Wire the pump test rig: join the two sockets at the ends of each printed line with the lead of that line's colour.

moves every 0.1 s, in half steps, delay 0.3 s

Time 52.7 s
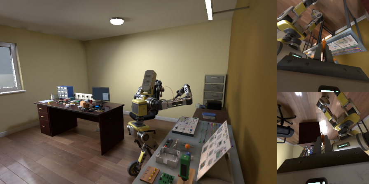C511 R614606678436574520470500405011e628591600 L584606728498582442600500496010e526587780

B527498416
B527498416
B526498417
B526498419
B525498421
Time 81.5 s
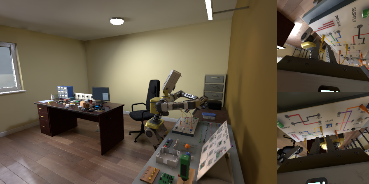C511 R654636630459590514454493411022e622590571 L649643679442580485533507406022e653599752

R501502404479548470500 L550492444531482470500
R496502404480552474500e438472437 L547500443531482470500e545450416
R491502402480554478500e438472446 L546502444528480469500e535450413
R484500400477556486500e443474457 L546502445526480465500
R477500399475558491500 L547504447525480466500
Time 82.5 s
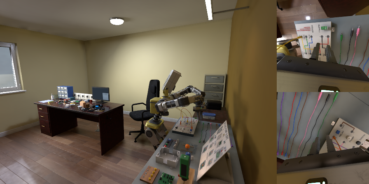C511 R649635577502598481400500490022e593577539 L675636651495597526573521435022e673577706

R475564426461544510500e523518508 L526564469515486468500
R483576444466538508500e538532512 L519562479511490474500
R491576463472528505500e539536514 L513552486507492480500
R496564476482516503500e531534511 L509542490
R498544486490508502500e518524506 L504530494500498496500
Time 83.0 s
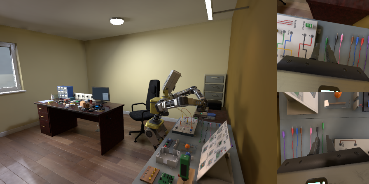C511 R641646554479586454407497536022e596580540 L684651641519588543587505450022e674579684

R498520494 L501514497
hold
hold
R501500502
hold
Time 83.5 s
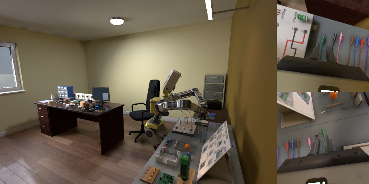C511 R639658549472579446412500547022e601585542 L686659639525586545588500453022e674582679

R500502500500500500497 L500500500500500500504
R497510493494500502497 L505510507506500498500
R492522486487500505500 L510522513513500495500
R490530481482500510500 L512530519519500490500
R488534477479500511500 L513534521523500488500
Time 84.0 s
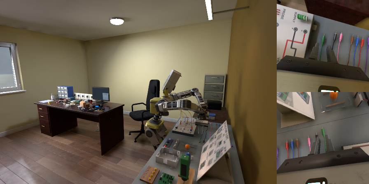C511 R639659549471578445412500547019e601586542 L686659639525585547588500453026e674583679

R488536477481500510500 L513534521521500489500
R490532481482500510500 L510530519518500490500
R491524484486500508500 L506522515514500492500
R493518490489500505500 L505516511511500495500
R497510493493500503500 L504510505
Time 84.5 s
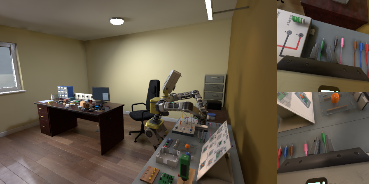C511 R636668543464565433412500547019e607592545 L690668644533572561588500453026e674589671

L502504504
hold
hold
R500500500500500500481 L500500500499500498474
hold
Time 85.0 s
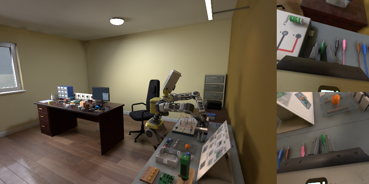C511 R635670542462560429412500547019e609595547 L690670646534568565588500453026e674591669

hold
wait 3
R500498500
R502488504 L498492496
R503474507502500499500 L498480494
R505456513507498497500 L496464491499502503500
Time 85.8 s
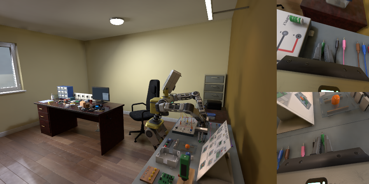C511 R635670542462560429412500547011e609595547 L690670646535568564588500453011e674591670

R509438516514494492500e476450490 L493452488495504504500e495464509
R511418521524490485500e456434478 L490436482486508508500e496450526
R514404527536486478500e430432464 L489424479479514513500e496442547
R512402538543482473500 L484414478471520519500
R509408551547480471500 L481410482466526521500
